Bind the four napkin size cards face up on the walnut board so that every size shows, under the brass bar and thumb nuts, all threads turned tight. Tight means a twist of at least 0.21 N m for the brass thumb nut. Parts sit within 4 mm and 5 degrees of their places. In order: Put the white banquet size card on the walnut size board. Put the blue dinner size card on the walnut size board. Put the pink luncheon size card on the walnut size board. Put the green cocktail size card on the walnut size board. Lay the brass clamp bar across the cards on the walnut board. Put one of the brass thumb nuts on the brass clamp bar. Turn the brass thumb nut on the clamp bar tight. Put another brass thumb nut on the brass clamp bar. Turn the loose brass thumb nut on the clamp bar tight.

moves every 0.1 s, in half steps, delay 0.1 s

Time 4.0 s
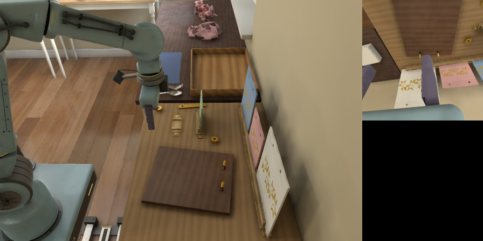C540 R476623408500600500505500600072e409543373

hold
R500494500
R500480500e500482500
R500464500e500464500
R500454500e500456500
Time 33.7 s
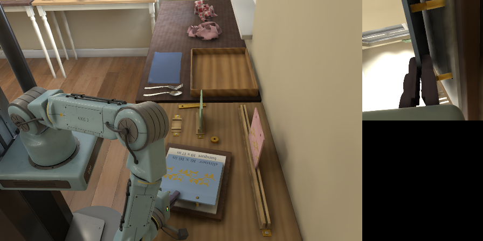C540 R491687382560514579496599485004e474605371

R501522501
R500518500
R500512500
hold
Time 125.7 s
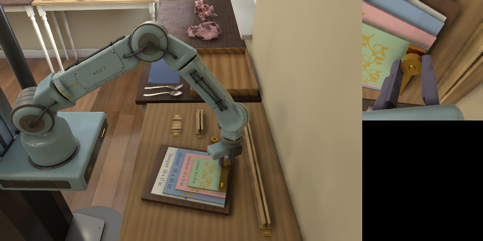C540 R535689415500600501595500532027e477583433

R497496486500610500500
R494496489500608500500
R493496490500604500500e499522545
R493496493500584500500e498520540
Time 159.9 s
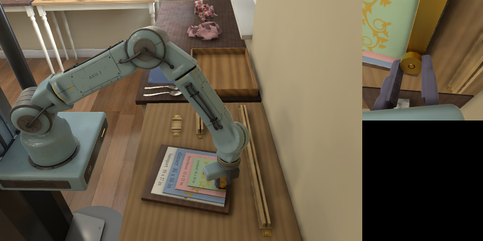C540 R530689393500600500598500521027e477582421

R497496489500616497500
R494494489500616497500
R491494489499614499500
R490494490499614499500
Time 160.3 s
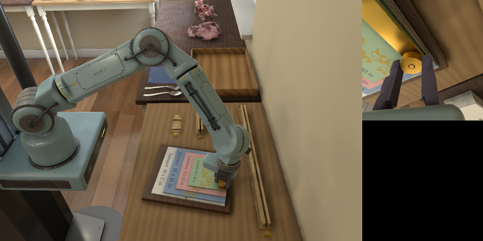C540 R529689390500600501578500437027e479587430

R487494493500616497500
R487494496499616499500
R487494499499616499500
R487494502499616499500
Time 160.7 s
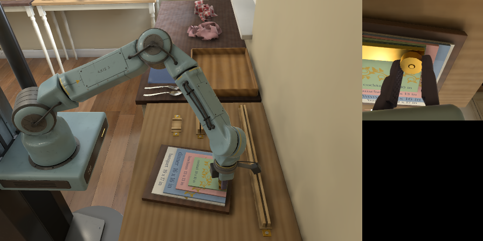C540 R526689389500600501490500400027e480595441

R487494505500614497500
R490496507500596497500
R495496506500570500512
R496494504500542500500
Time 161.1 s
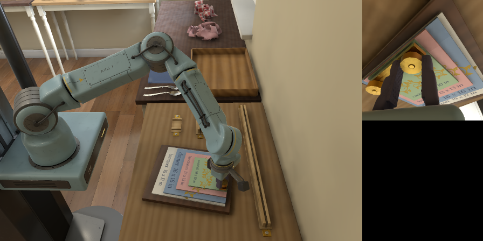C540 R524689390500600501427500431027e480600447

R497496503499518499500
hold
R500502500500500500500
hold
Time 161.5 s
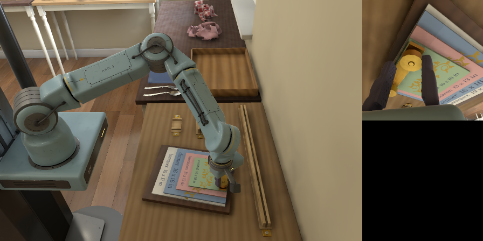C540 R523688391501600500415500447039e480601450

hold
R497500494500476500500
R497500489500448500500
R504500487499420501500
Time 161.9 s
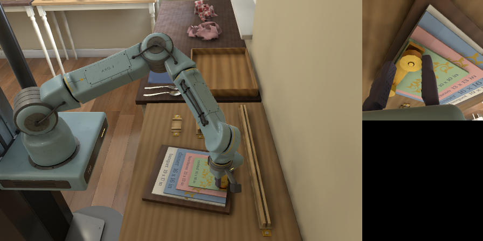C540 R523688390501600500423501437039e480599447

R511500488499398501500
R517500491500388503500
R518498495501388501500
R518500501500388500500
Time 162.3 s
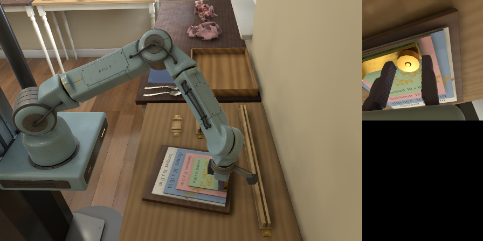C540 R525688388500600500478500402039e480594440

R519500504500388500500e498480465
R517500508500388503500
R514500511500388503500
R510498512500388500500
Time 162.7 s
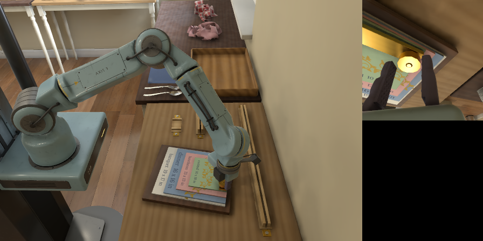C540 R529688389500600500560500420039e480589432

R508500515500388500500
R505502518499386501500
R501502517499386501500
R495500517501388501500
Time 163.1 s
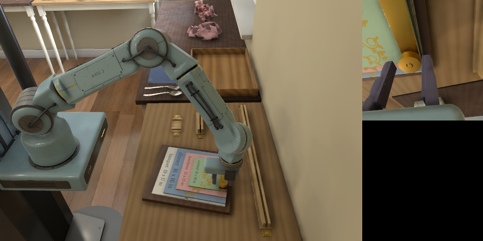C540 R531688392500600500600500494039e478584424

R492500517501388501500
R491500516499388501500
R488500513499388501500
R483500509500390500500
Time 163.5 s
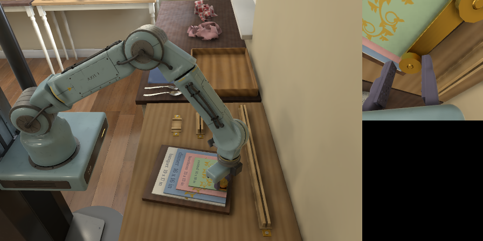C540 R530688396500600500569500572039e476579416

R482500505500388500500
R482500502500388503500
R483500498500388503500
R483502492500390500500
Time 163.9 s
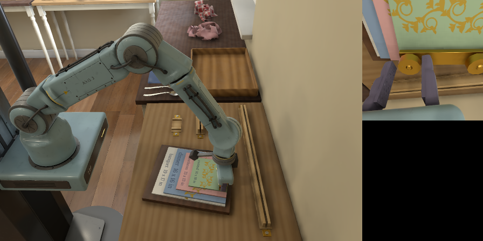C540 R526688397500600500490500600039e473576407

R483502489500388500500
R486500489501388501500
R490500485501390501500
R492502482500388500500
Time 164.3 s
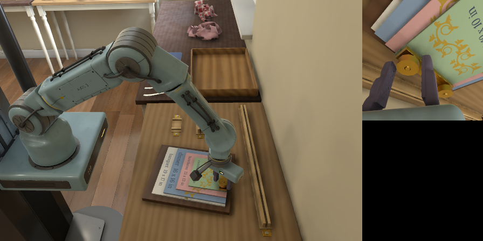C540 R523688395500600500419500558039e470575396

R497502483500388500500
R499500483501390501500
R504500481501392501500
R508500483500396500500
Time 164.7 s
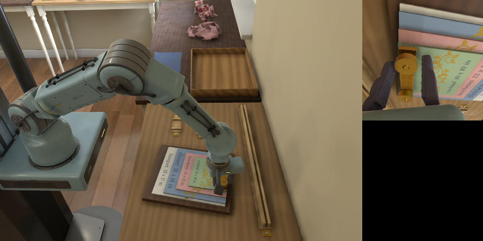C540 R522688392500600500403500476039e468577384

R511502488500398500500
R512502490500402500500
R513502493500412500500
R510500498501430501500
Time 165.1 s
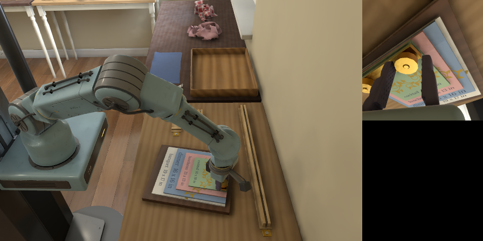C540 R524688388500600500448500414039e466581376

R507500504501452501461
R506500505500472500500
R504500504500488500500
R501500501500496500500
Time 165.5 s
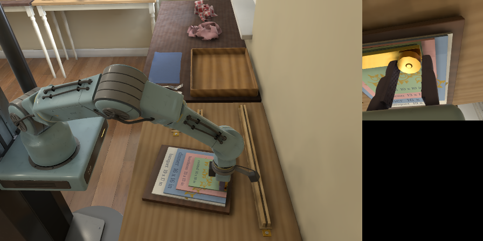C540 R526688389500600501485501401029e466583373

hold
hold
R496500499500534500500
R492502500500568500500
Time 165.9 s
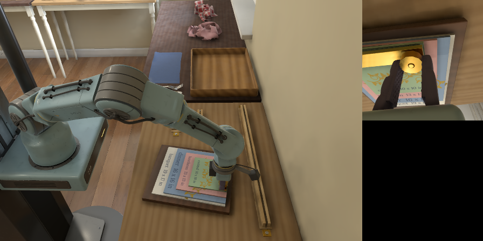C540 R526688389500600501487501401027e466584373

R490502502499588499500
R490502505499600499500
R490502505500608500500
R492500506500612500500
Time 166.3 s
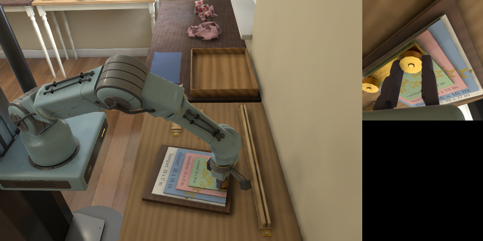C540 R524688391500600501433501426027e467580378

R493500507499614499500
R495500509499612499500
R497500509500610500500
R500500508499612501500
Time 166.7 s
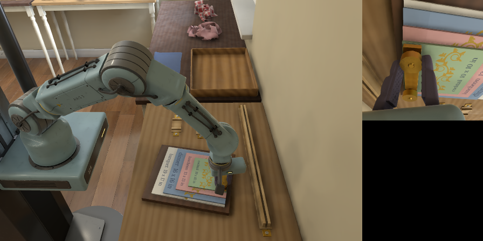C540 R523688393501600501400501500027e469577387

R503500508499614501500
R503500508499614501500
R504498507500610500500
R507498507500610500500e513500556
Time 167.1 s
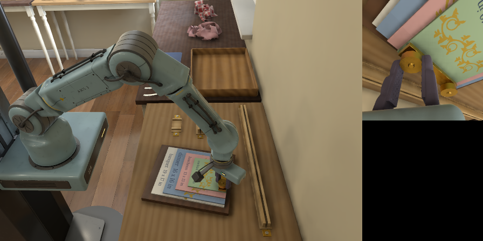C540 R525689395500600501433500575027e471576397

R510498504500612500500e514504558
R510498504500612500500e513508551
R511498502500612500500e511510546
R510498501500610500500
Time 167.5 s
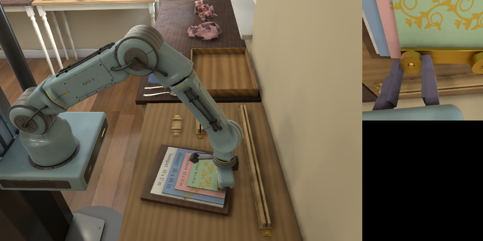C540 R527689395500600501511499599027e474577407

R510498498500610500500
R510496495500612500500
R508496494500610500500
R507496493499612499500
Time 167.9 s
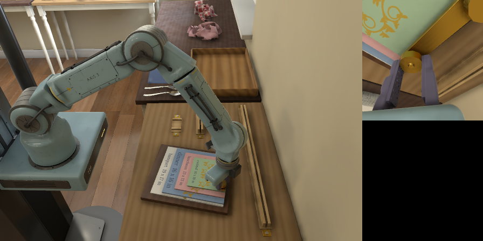C540 R529689394500600501581500559027e476580416

R503496491499610499500
R501496490499610499500
R497496489501610499500
R495496487500610497500
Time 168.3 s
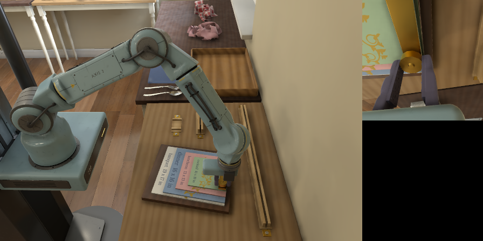C540 R530689392500600500598500479027e478584425

R494494489499610499500
R493494490499610499500
R488494492499608499500
R487494493499608499500
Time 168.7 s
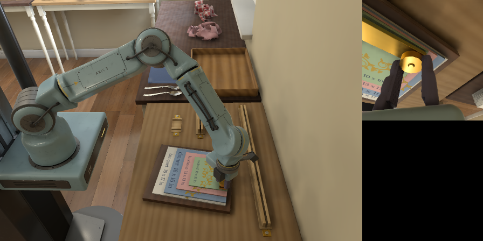C540 R528689390500600501550501413027e480589433

R487494496500610497500
R489494500500608497500
R490494505499594499500
R492494506500580500500
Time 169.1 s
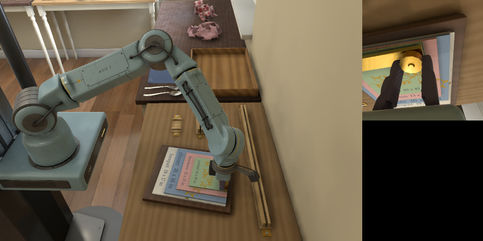C540 R525689389500600501470501405027e480595442

R493494504500562497500
R494496503499546499500
R497496503500536500500
R499494504501530499500
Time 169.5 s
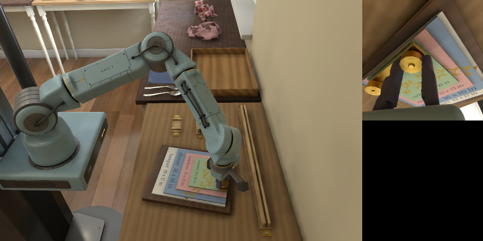C540 R524689390500600500429500429027e480600447

R500494503501520499500
hold
R500496500
hold
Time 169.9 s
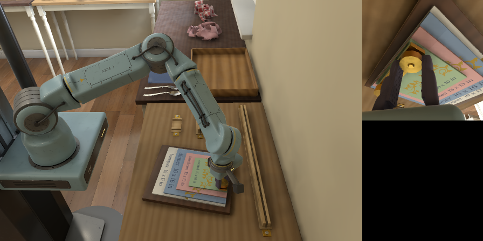C540 R524689390500600500421500439027e480601448

hold
R499494501499514499500
R497494503499526499500
R500494503501522499500
hold
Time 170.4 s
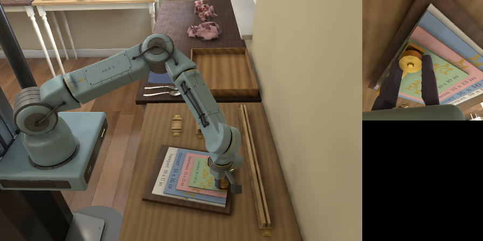C540 R523689391500600500416500446028e480602449

hold
hold
R500494500499502499517
hold
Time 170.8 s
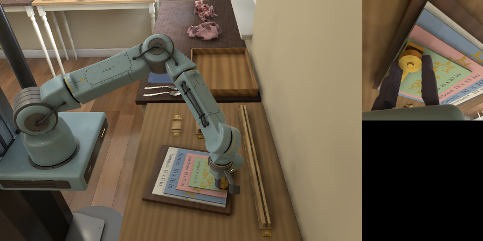C540 R523689391499600501414500449028e480602449

hold
hold
R500496500
R496484499
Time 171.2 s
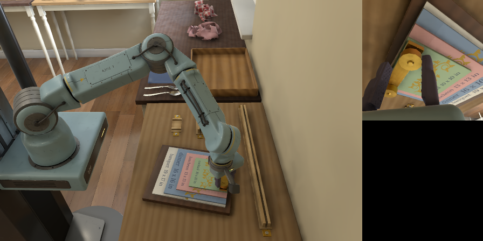C540 R523688391500600500413500450045e480601450

R489464498
R476440499
R466422501
R456408503
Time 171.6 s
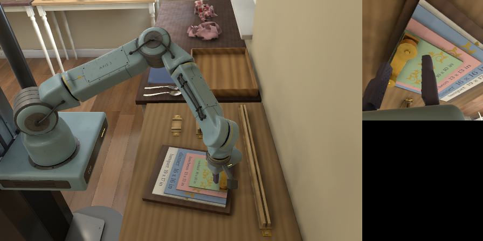C540 R521681390500600500414500450045e478595451

R453408503
R455414501
R463430501
R477452501
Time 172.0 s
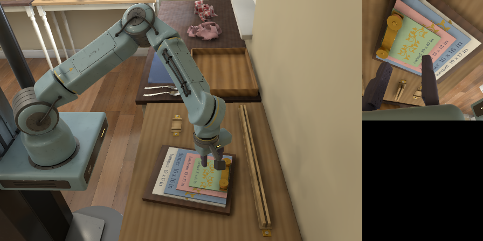C540 R511661391501600500414500450045e469579453

R489474500
R494490500
hold
R500500500
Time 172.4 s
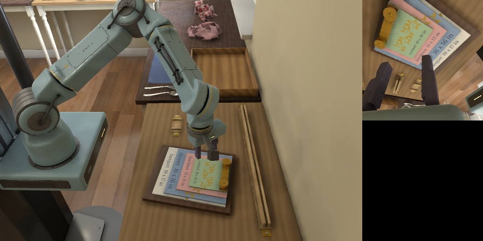C540 R508654391500600500414500450045e465573454

hold
hold
hold
hold
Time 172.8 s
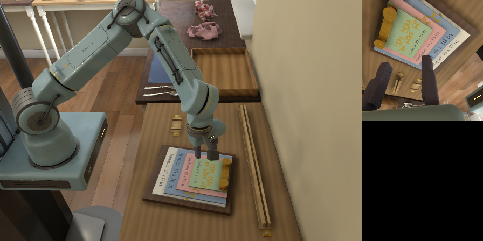C540 R507654391500600500414500450045e465573454

hold
hold
hold
hold
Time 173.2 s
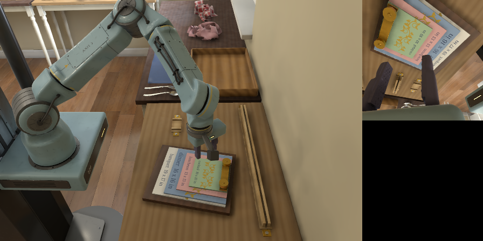C540 R507654391500600500414500450045e465573454

done
